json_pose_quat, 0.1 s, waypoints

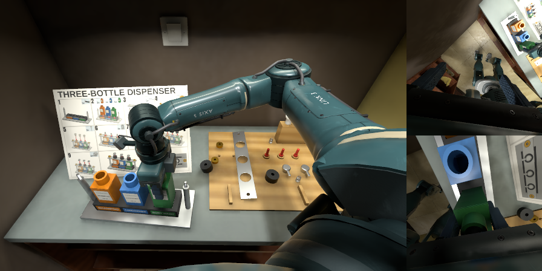R 399 -127 117, 0 -1 -100, 77 -64 1, 50. L 331 253 542, 0 0 -100, 0 -100 0, 110. Base. Head -35 41. Camera 98 -48 549, 61 -43 -66, -58 -82 0
{"right": {"position": [0.399, -0.127, 0.117], "rotation": [0.003, 0.906, 0.423, 0.000], "gripper": 0.050}, "left": {"position": [0.331, 0.253, 0.542], "rotation": [0.000, 1.000, 0.000, 0.000], "gripper": 0.110}, "base": [0.000, 0.000, 0.000], "head": [-0.614, 0.721]}

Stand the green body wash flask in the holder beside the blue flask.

{"right": {"position": [0.399, -0.127, 0.105], "rotation": [0.001, 0.906, 0.422, 0.004], "gripper": 0.045}, "left": {"position": [0.331, 0.253, 0.541]}, "head": [-0.611, 0.720]}
